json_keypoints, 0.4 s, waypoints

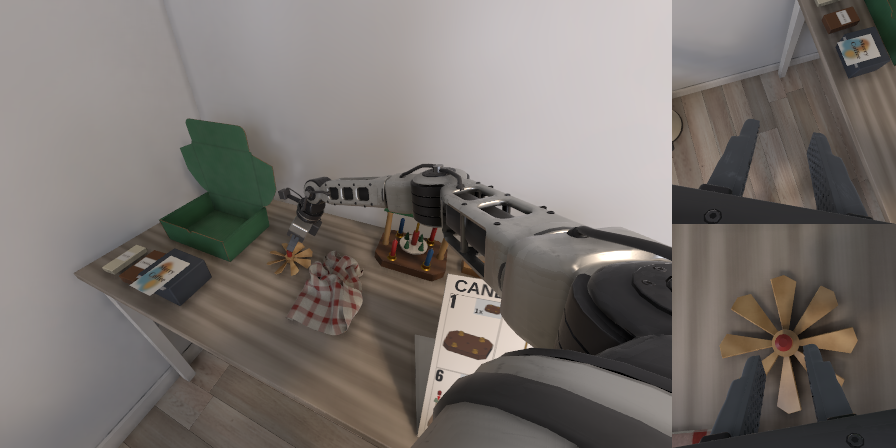R 622 -266 79, 33 27 -91, 64 -77 0, 32. L 380 279 432, 56 0 -83, 0 -100 0, 40. Base. Head -36 37. Camera 110 -51 561, 64 -47 -61, -59 -81 0
{"right": {"points": [583.4, -298.7, 188.0, 605.8, -245.8, 79.5, 639.0, -285.7, 79.4]}, "left": {"points": [312.5, 278.5, 531.6, 379.9, 248.9, 432.2, 379.9, 308.5, 432.3]}, "base": [0.0, 0.0, 0.000], "head": [-0.626, 0.650]}

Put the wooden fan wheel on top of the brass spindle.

{"right": {"points": [597.3, -287.2, 147.2, 619.7, -234.4, 38.7, 652.9, -274.2, 38.6]}, "left": {"points": [312.6, 278.5, 531.5, 380.0, 248.8, 432.1, 379.9, 308.5, 432.2]}, "head": [-0.625, 0.650]}
